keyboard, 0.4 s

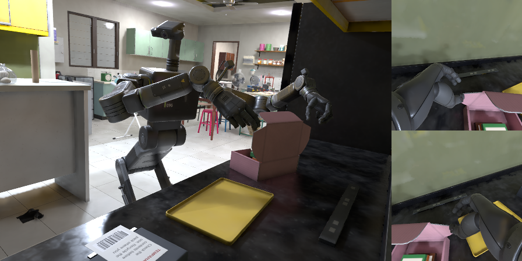R 191 157 826, 68 70 21, 30 0 -95, 30, tips 15 24 124, 24 69 125, 7 69 125, -10 41 66, -22 39 59. L 488 157 1031, -44 70 -56, -78 0 62, 30, tips 15 -24 124, 23 -69 126, 7 -69 125, -10 -40 66, -21 -39 60. Base. Camera 371, 2 23 97, 100 -8 0

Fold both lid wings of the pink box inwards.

R> d16 f23 w18 j1 x9 thumb 0 4 0 index 0 -4 0 middle 0 -6 0 L> a21 f23 s11 i1 e1 x12 thumb 0 -6 1 index 0 8 0 middle 0 6 0
